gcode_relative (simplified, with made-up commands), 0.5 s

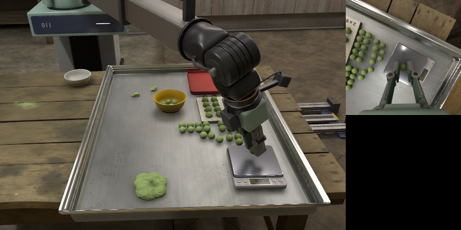R 810 532 58, -16 32 -93, 89 45 0, 17. Camera 1375 340 494, -85 3 -53, 4 100 -2

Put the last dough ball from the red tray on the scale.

G91 G1 X1.9 Y-0.5 Z-7.1 A-0.1 B0.2 C-0.3 S21.8
